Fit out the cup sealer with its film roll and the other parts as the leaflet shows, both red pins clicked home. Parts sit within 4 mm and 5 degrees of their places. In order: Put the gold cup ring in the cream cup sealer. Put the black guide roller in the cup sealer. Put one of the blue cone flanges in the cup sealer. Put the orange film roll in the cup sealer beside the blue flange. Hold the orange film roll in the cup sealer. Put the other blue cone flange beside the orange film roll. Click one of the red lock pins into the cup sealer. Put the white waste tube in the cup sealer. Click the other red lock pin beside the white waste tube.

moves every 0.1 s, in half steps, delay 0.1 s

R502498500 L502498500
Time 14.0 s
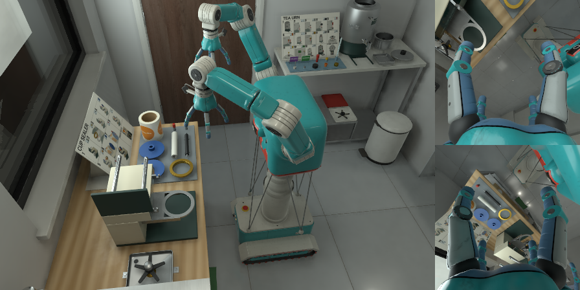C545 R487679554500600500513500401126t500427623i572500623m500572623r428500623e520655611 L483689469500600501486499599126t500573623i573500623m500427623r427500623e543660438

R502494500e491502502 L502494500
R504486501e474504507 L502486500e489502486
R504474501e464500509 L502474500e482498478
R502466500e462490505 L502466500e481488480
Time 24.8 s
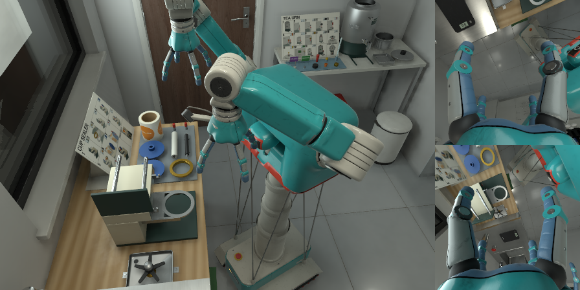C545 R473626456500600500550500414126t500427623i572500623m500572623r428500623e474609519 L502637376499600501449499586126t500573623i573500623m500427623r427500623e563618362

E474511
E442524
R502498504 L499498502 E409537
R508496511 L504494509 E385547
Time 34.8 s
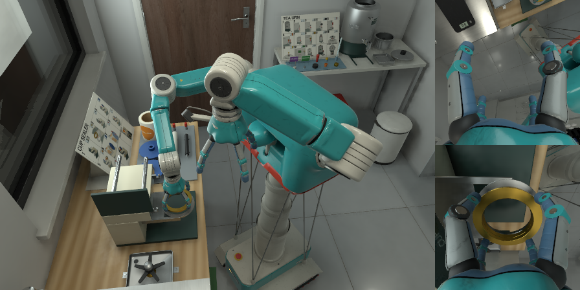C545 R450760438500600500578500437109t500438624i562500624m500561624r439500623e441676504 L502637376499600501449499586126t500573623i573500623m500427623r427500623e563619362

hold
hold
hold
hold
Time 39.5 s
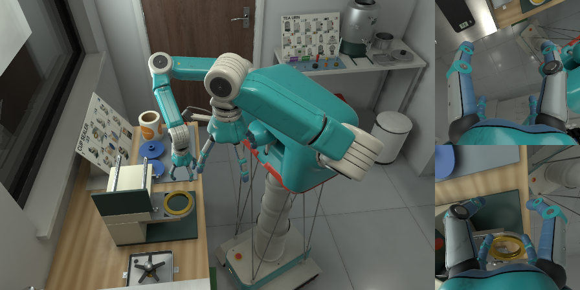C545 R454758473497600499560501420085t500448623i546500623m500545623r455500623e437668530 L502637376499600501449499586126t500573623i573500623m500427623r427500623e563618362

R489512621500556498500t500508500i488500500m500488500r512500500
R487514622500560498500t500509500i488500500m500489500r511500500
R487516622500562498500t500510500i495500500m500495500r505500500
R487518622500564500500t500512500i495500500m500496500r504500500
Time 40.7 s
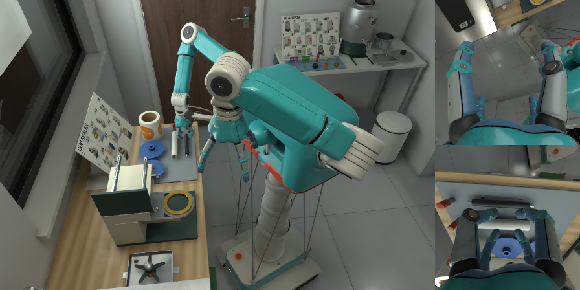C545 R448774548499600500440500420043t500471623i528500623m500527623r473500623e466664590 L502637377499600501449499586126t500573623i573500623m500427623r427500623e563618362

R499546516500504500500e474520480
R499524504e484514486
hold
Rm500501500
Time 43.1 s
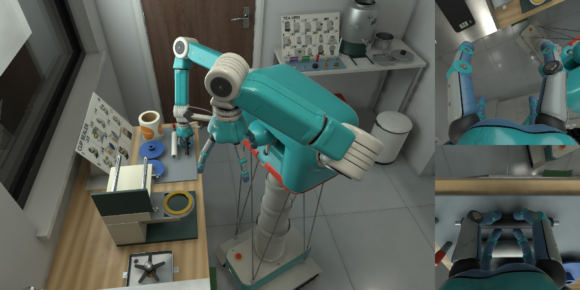C545 R447793550500600500437500422032t500477623i522500623m500522623r477500623e457676584 L502637376499600501449499586126t500573623i573500623m500427623r427500623e563618362

Rt500499500i500500499m500499500r505500500
Rt500503499i494500498m500495498r505500499
Rt500510496i484500493m500485493r513500494
Rt500516493i477500488m500479489r520500489
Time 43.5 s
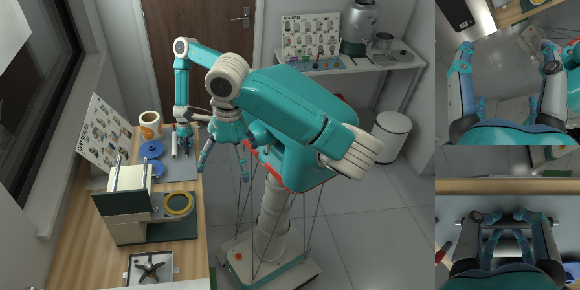C545 R447793550500600500437500422029t500478623i521500623m500521623r480500623e457675584 L502637376499600501449499586126t500573623i573500623m500427623r427500623e563618362

Rt500512495i482500491m500484492r516500492
R500490500
R500456500t500510495r514500493
R501420496
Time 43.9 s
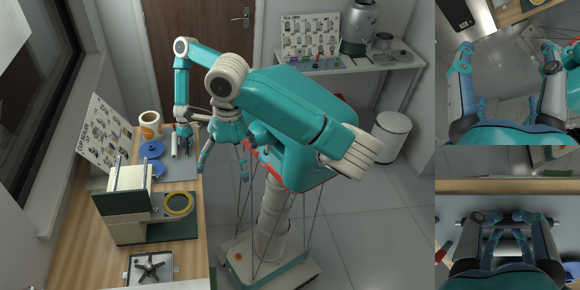C545 R447792550500600500437500422026t500480623i519500623m500519622r481500622e457675584 L502637376499600501449499586126t500573623i573500623m500427623r427500623e563618362

R499394482500500502500i483500492
R499388466t500512494i481500490m500482491r517500491
R497394444t500513493i479500489m500480490r519500490
R496410424500500500500t500515492i476500487m500478488r521500488
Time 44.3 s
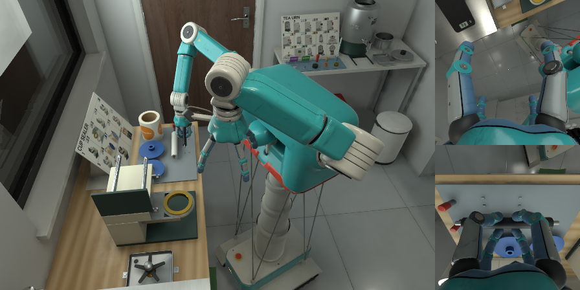C545 R447770545499600500437499423025t500480622i519500623m500519622r481500622e466664590 L502637376499600501449499586126t500573623i573500623m500427623r427500623e563618362

R493426406498500502500
R491440394499500504500
R490448390i477500487e438496433
R490452388500500502500
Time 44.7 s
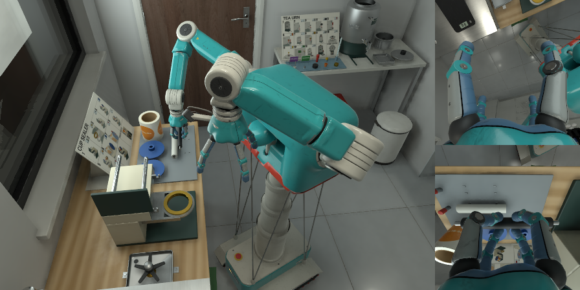C545 R444755524498600499437498422025t500481622i519500623m500519622r481500622e462661586 L502637376499600500449499586126t500573623i573500623m500427623r427500623e563618362

R490452390499500504500
R492452390499500504500
R492452388499500506500
R492454386497500509500e462486401
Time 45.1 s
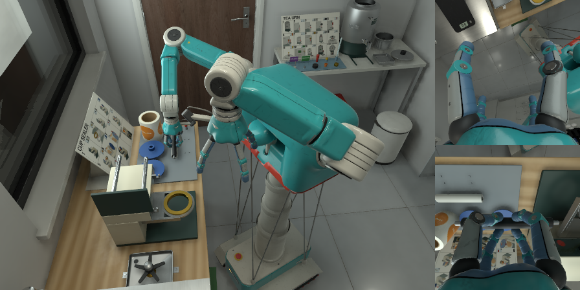C545 R442745500495600499437496422025t500481622i519500623m500519622r481500622e449660569 L502637376499600500449499586126t500573623i573500623m500427623r427500623e563618362

R496462385496500515500e469484396
R498470385498500523500
R501478382495500533500
R505488382494500539500
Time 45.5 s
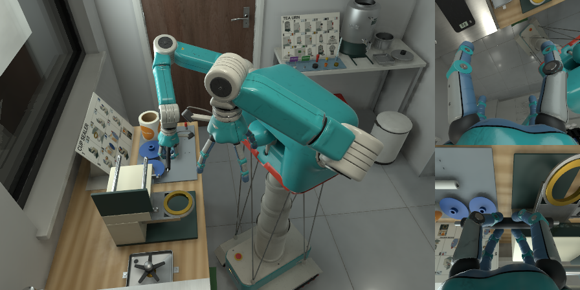C545 R440738475482598498438487423025t500481622i519500623m500519622r481500622e441658546 L502637376499600501449499586126t500573623i573500623m500427623r427500623e563618362

R509496381493500546500
R509500381492500550500e516510351
R505504394492500548500e528514362
R498506411493500544500
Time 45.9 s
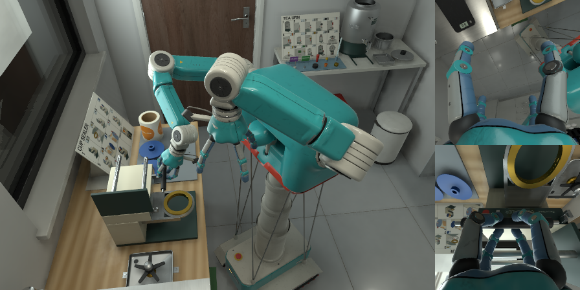C545 R440737449450586494447464424025t500481622i519500623m500519622r481500622e440659516 L502637376499600501449499586126t500573623i573500623m500427623r427500623e563618362

R486512441496500535500
R478516467496500527500
R484510486498498514500
R495500497499498504500
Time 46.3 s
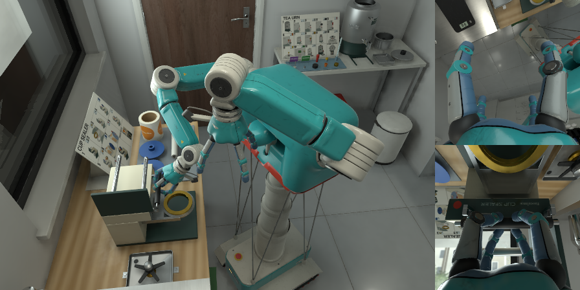C545 R436740437431572492457450425025t500481622i519500623m500519622r481500622e445664497 L502637376499600501449499586126t500573623i573500623m500427623r427500623e563618362

hold
hold
Rm501479489
Rm501479489
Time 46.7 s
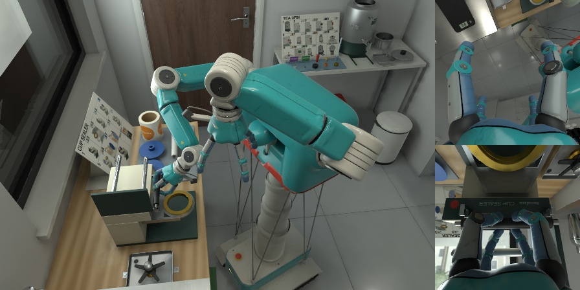C545 R435740437430571491457449425025t500481622i519500623m500519622r481500622e445664497 L502637376499600501449499586126t500573623i573500623m500427623r427500623e563618362

Rm501479489
Rm501479489
Rm501479489
Rm501479489
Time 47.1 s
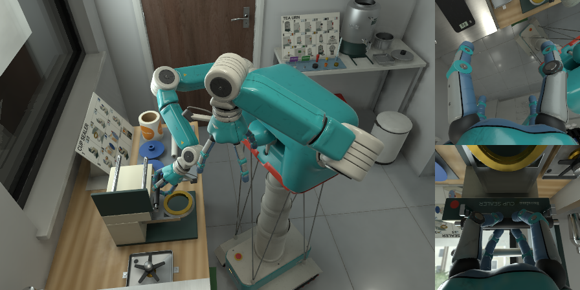C545 R435740437430571491457449425025t500481622i519500623m500519622r481500622e445664497 L502637376499600501449499586126t500573623i573500623m500427623r427500623e563618362

R500498502m501479489
R496506499500500502500m502479489
R491514497m502479489
R496516499498500502500m502479489
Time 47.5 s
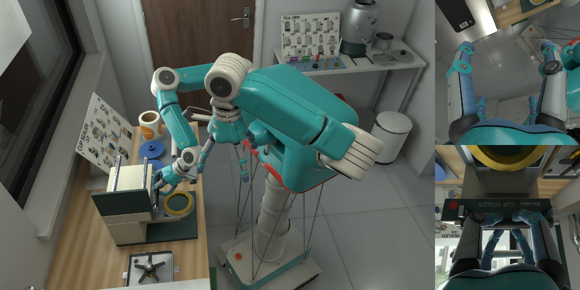C545 R435741437430571492458449425025t500481622i519500623m500519622r481500622e445665497 L502637376499600501449499586126t500573623i573500623m500427623r427500623e563618362

R500514500m502479489
R502514502m502479489
R502512502m502479489
R502506500m502479489
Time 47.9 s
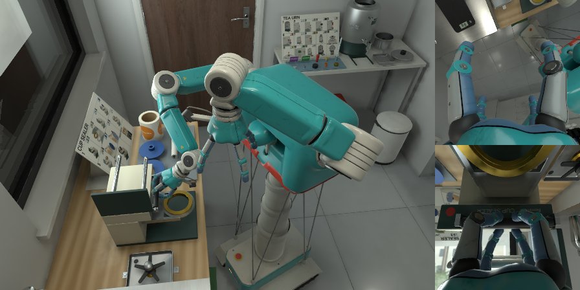C545 R434745437429570491458448425025t500481622i519500623m500519622r481500622e445668496 L502637376499600501449499586126t500573623i573500623m500427623r427500623e563618362

Rm502479489
R502498502m502479489
Rm502479489
Rm502479489
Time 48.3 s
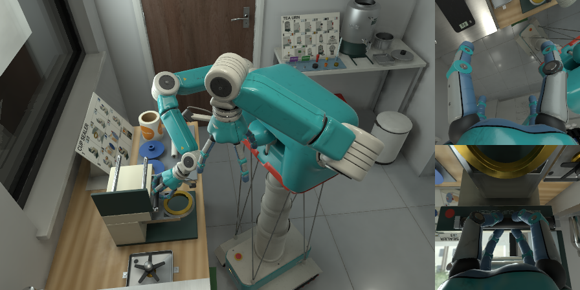C545 R434746436429570491458448425025t500481622i519500623m500519622r481500622e445669496 L502637376499600501449499586126t500573623i573500623m500427623r427500623e563618362

Rm502479489
Rm502479489
Rm502479489
Rt500511495i482500491m502484492r516500492
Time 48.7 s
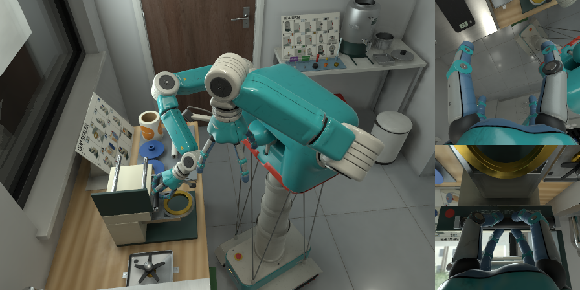C545 R434746436429570491458448425025t500481622i519500623m500519622r481500622e445669496 L502637376499600501449499586126t500573623i573500623m500427623r427500623e563618362

Rt500504499i494500498m501494498r506500498
Rt500499500i501500500m500501500r499500500
Rt500498500i502500500m500502500r498500500
Rt500497500i503500500m500503500r497500500
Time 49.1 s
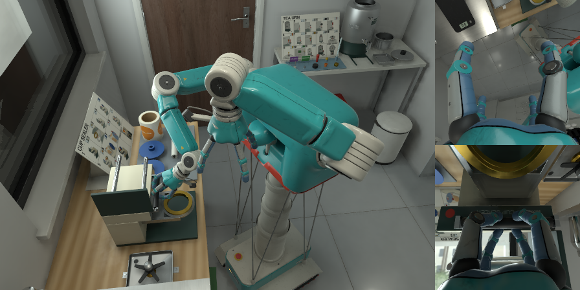C545 R434746436429570491458448425028t500479623i521500623m500521623r479500623e445669496 L502637376499600501449499586126t500573623i573500623m500427623r427500623e563618362

Rt500496500i503500500m500503500r497500500
Ri503500500m500503500r497500500
Rt500499500
hold
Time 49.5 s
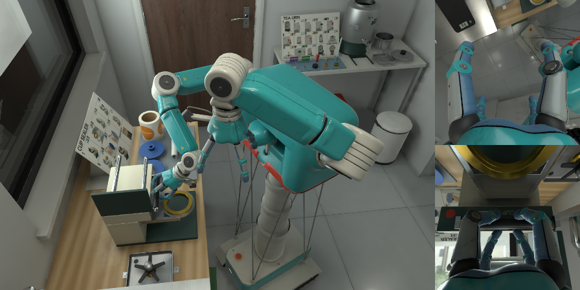C545 R434746437429570491458449425035t500475623i524500623m500524623r476500623e445669496 L502637376499600501449499586126t500573623i573500623m500427623r427500623e563618362

hold
Ri501500500m500501500
Rt500499500i502500500r499500500
Rt500498500m500502500r498500500
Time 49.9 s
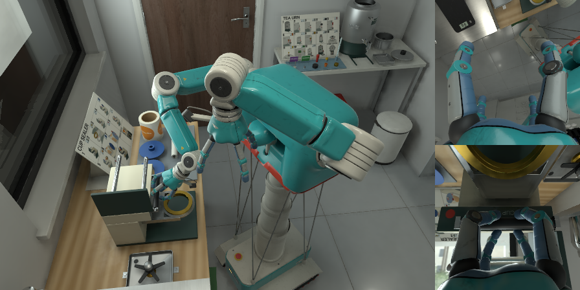C545 R434746437429570491458448425036t500476623i525500623m500525623r475500623e445669496 L502637376499600501449499586126t500573623i573500623m500427623r427500623e563618362

hold
hold
R521476515504496497500t500503501i496500500m500497501r503500501e501472506
R538456536509490494500t500504501i495500500e497452521
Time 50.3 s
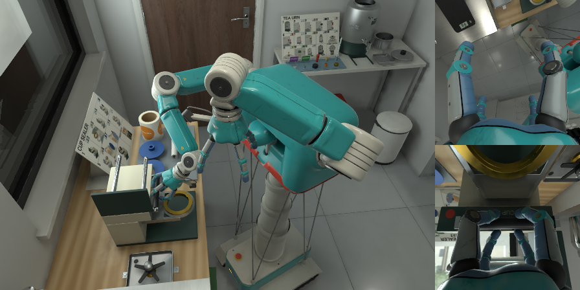C545 R434746437430571491458449425039t500474623i526500623m500526623r474500623e445669496 L502637376499600501449499586126t500573623i573500623m500427623r427500623e563618362

R528462574522474486500t500504500i495500500m500496500r504500500
R505482609533460478500i497500499m500497499r503500499
R492496627539452475500t500508497i490500496m500489496r511500496
R490504625541450477500t500503499i496500499m500496499r504500499
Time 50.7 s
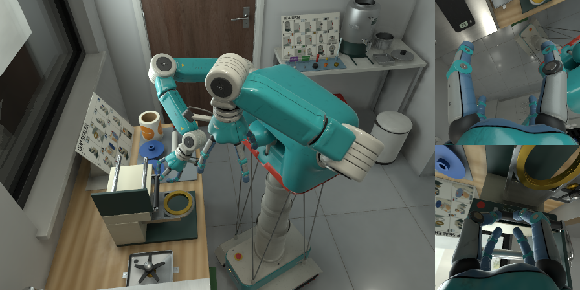C545 R439740455441580490472468409031t500478623i521500623m500522623r478500623e442658509 L502637376499600501449499586126t500573623i573500623m500427623r427500623e563619362

R488518615544450485500t500507497i490500496m500490496r510500496e495470594
R485532606544450497500t500497502i504500502m500503502r497500502e500486561
R479548595542448509500t500497502e496510535
R475562583540448520500t500496502e490534514
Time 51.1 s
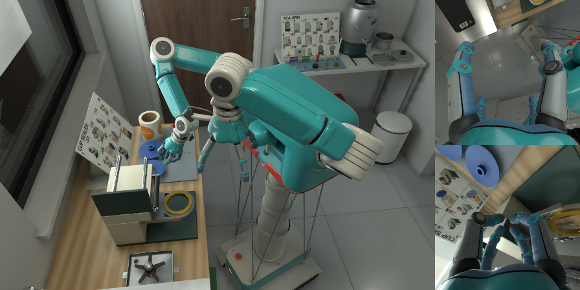C545 R436746479450586497507501400021t500483622i516500621m500516621r484500621e441652530 L502637376499600501449499586126t500573623i573500623m500427623r427500623e563618362

R474572575537448526500e484566517
R474574567535448529500e483592533
R474578567533450531500e487606547
R474582567531452531500e496608551 Le502500500
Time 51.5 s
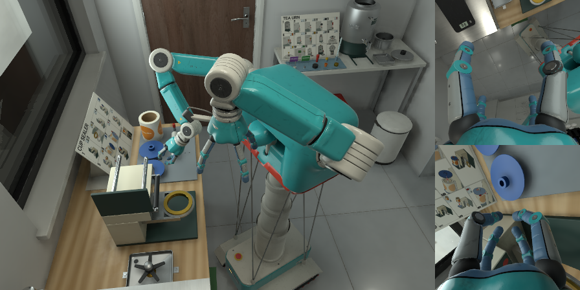C545 R430761495435576498541533415027t500480623i520500623m500520623r480500623e438665536 L502637376499600501449499586126t500573623i573500623m500427623r427500623e563618362

R480586554522464525500e504604552
R486586541515476516500e512598551
R492568526508488509500e514576538
R498550514e515558528
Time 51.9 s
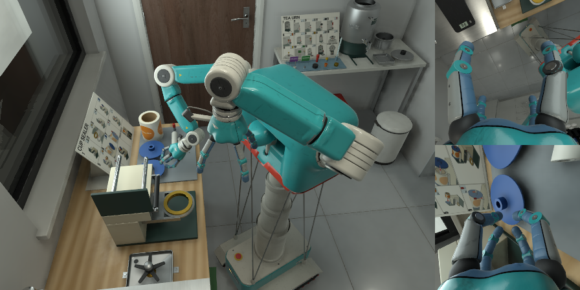C545 R426780506425566493553552433027t500480623i520500623m500520623r480500623e439687547 L502637376499600501449499586126t500573623i573500623m500427623r427500623e563618362

R503526506e508530513
hold
hold
R500498500
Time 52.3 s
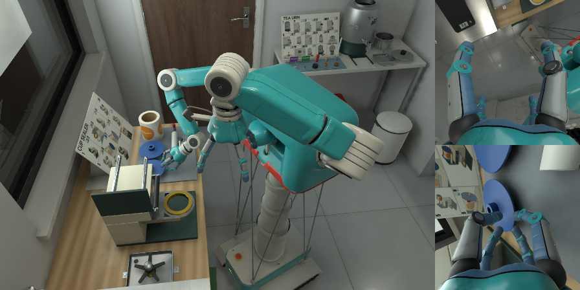C545 R426785507425566493553553434027t500480623i520500623m500520623r480500623e441695550 L502637376499600501449499586126t500573623i573500623m500427623r427500623e563618362

hold
hold
hold
R500514498
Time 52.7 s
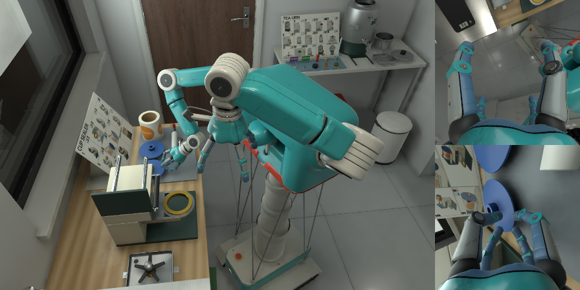C545 R426785507425566493553553433027t500480623i520500623m500520623r480500623e441695550 L502637376499600501449499586126t500573623i573500623m500427623r427500623e563618362

R496530499500498500500
R488524498
R482512499
R479502497
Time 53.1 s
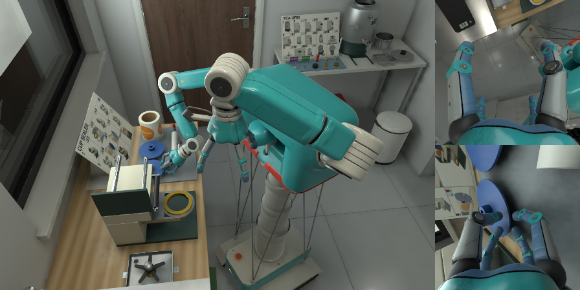C545 R424790506425566492553553434027t500480623i520500623m500520623r480500623e441698549 L502637376499600501449499586126t500573623i573500623m500427623r427500623e563618362

R481498497
R488496500
hold
hold
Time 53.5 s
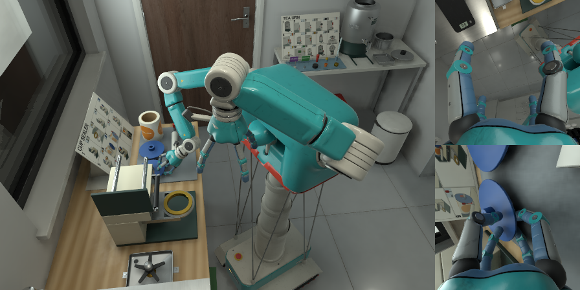C545 R420791506425566492553553434027t500480623i520500623m500520623r480500623e441697549 L502637376499600501449499586126t500573623i573500623m500427623r427500623e563618362

hold
Rt500505500i495500500m500495500r505500500
hold
Rt500505500i495500500m500494500r505500500
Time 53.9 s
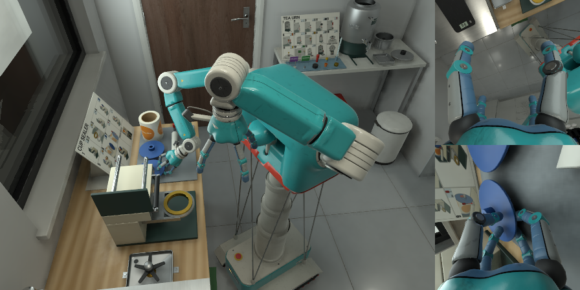C545 R420791506425566492553553434023t500482623i519500623m500519624r482500623e441697549 L502637376499600501449499586126t500573623i573500623m500427623r427500623e563618362

Rt500505500i495500500m500494500r505500500
Rt500505500i499500500m500499500r501500500
Rt500505500
R502498500500500498500t500504497i491500496m500490495r509500496
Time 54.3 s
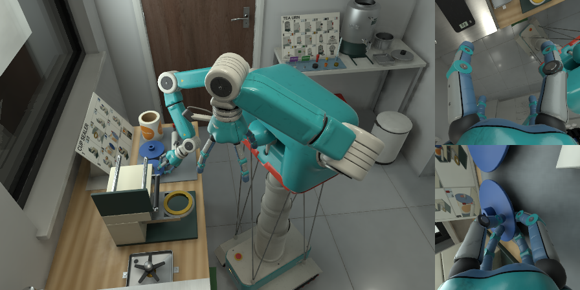C545 R420790506425566492553553434016t500487624i517500624m500517625r484500624e441697549 L502637376499600501449499586126t500573623i573500623m500427623r427500623e563618362

Rt500512492i478500488m500477487r520500489
Rt500520486i469500479m500468478r529500480
Rt500520486i469500477m500467476r531500477
R500480502494492491500i470500478m500468477r530500478
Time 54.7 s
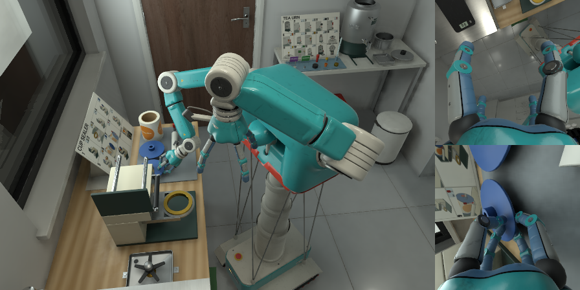C545 R420790506424565492553553434011t500490621i514500623m500514623r487500622e441697549 L502637376499600501449499586126t500573623i573500623m500427623r427500623e563618362

R500442500483476481500t500518488r528500479
R500406498473462474500t500515490r526500481
R498382498468454477500r523500484e547382626
R491370497471448484500i475500482m500473479e569396625
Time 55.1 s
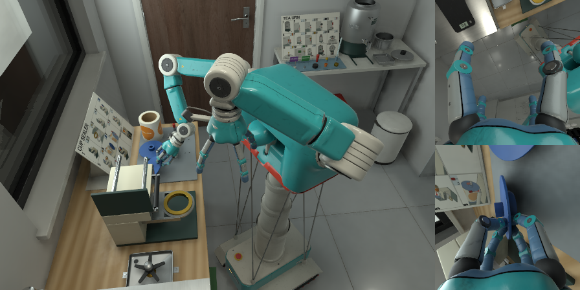C545 R420776505437571468571536440003t500494619i510500621m500510622r493500620e443683561 L502637376499600501449499586126t500573623i573500623m500427623r427500623e563618362

R485368496477444494500e578414607
R479368497484440503500e574424579
R474372500496438511500
R473392498504446513500
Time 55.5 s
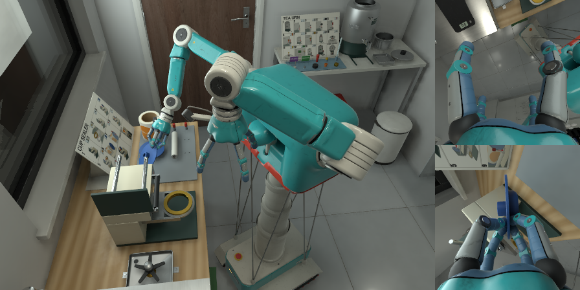C545 R417748504459566437591528470003t500494619i510500621m500510622r493500620e458663583 L502637377499600501449499586126t500573623i573500623m500427623r427500623e563618362

R479424497508460511500
R483446497512472510500e507468493
R486454498514476510500i476500483e505476493
R486454498516478510500e503482495
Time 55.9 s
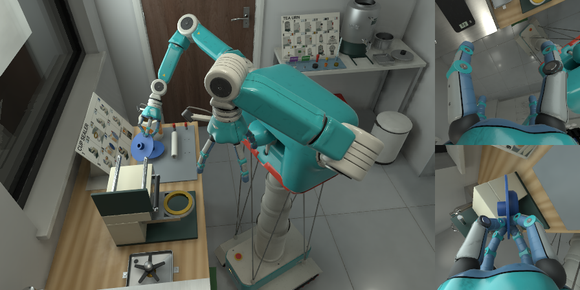C545 R413733503473568432593537499003t500494619i510500621m500510622r493500620e464653585 L502637376499600501449499586126t500573623i573500623m500427623r427500623e563618362

R481444493525470514500e495478485
R475434486539462518500e487470472
R474434476550460520500e477468457
R475440470554464524500e468468442
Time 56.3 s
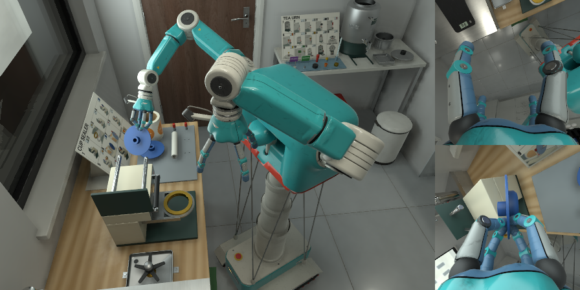C545 R408721502480581444585542531003t500494619i510500621m500510622r493500620e463648582 L502637377499600500449499586126t500573623i573500623m500427623r427500623e563618362

R478454463554468524500e462472429
R482462452557470525500e460470413
R484470438557474525500
R484474424551478526500
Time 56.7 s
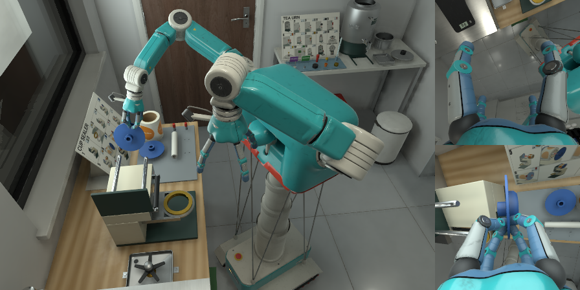C545 R403713493475594477567534566003t500494619i510500621m500510622r493500620e455642567 L502637377499600500449499586126t500573623i573500623m500427623r427500623e563618362

R490480414534488521500t500514490i477499484r522499483
R498486411514496514500
R502490425503500508500
R507494442
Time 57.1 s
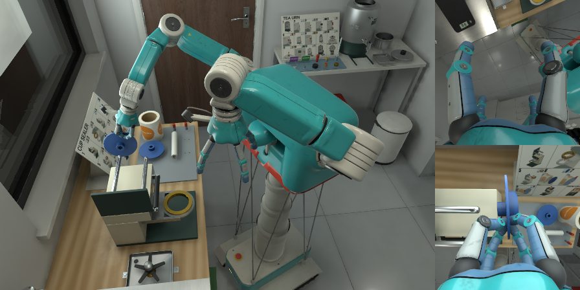C545 R401710475464593495558526577003t500494619i510500621m500510622r493500620e449635542 L502637376499600501449499586126t500573623i573500623m500427623r427500623e563618362

R507496468
R504498489
hold
hold
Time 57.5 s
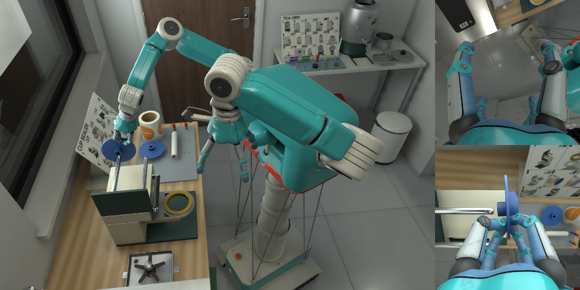C545 R401710469464593495558527577003t500494619i510500621m500510622r493500620e448635534 L502637376499600501449499586126t500573623i573500623m500427623r427500623e563618362

hold
hold
Rt500515490i477499484r522499483
Ri477499484r522499483
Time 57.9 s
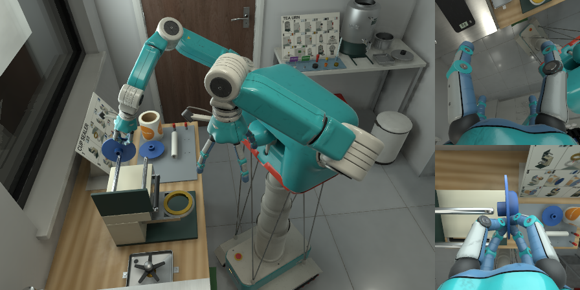C545 R401710469464593495558527577003t500494619i510500621m500510622r493500620e448636534 L502637376499600501449499586126t500573623i573500623m500427623r427500623e563618362

Ri477499484r522499483
Ri477499484r522499483
Rt500515489i477499484r522499483
R507498495504504501500i477498484r522499483
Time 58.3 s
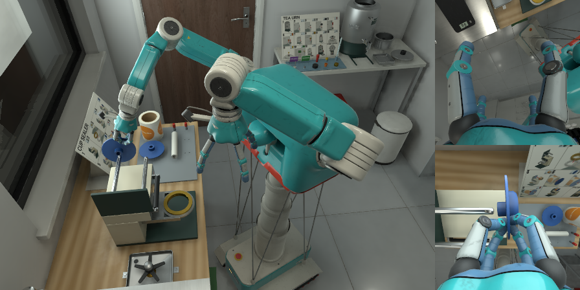C545 R401710469464593495558527577003t500494620i510500621m500510622r493500620e448636534 L502637376499600501449499586126t500573623i573500623m500427623r427500623e563618362

R514502488507510503500i477498485r522499483
R513500482507510503500i477498485r522498483
R508498485i477498485r522498483
R504498487i477498484r522498483
